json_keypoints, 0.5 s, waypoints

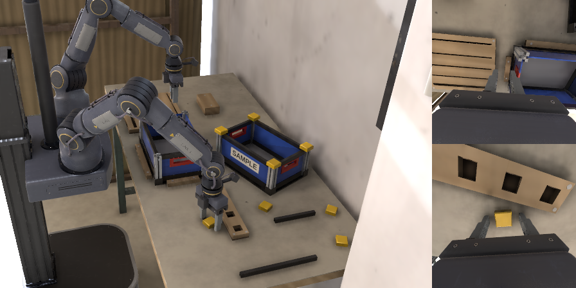R 428 -490 -4, 0 0 -100, 35 -94 0, 65. L 461 97 147, 0 0 -100, -1 -100 0, 26. Base. Camera 6 -1636 1086, 29 79 -54, 95 -32 4
{"right": {"points": [428.6, -489.6, 115.7, 413.4, -449.8, -4.3, 443.0, -529.9, -4.2]}, "left": {"points": [460.5, 96.9, 266.5, 460.5, 74.1, 146.5, 460.9, 120.0, 146.6]}, "base": [0.0, 0.0, 0.000]}

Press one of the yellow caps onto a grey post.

{"right": {"points": [427.9, -489.9, 113.2, 419.9, -467.8, -6.6, 435.3, -510.4, -6.9]}, "left": {"points": [460.2, 97.0, 266.6, 460.4, 74.2, 146.6, 460.8, 120.1, 146.6]}, "base": [-0.1, -0.1, 0.000]}
